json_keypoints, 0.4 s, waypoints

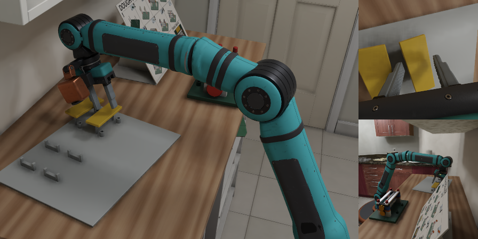R 817 -6 74, -37 -1 -93, -93 -4 37, 53. Camera 91 934 807, 38 -74 -55, -87 -49 6
{"arm": {"points": [861.6, -4.7, 185.6, 850.9, -5.0, 60.6, 783.2, -7.7, 87.7]}}

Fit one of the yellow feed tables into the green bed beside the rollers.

{"arm": {"points": [853.0, -6.6, 162.7, 842.3, -6.9, 37.7, 774.7, -9.6, 64.8]}}
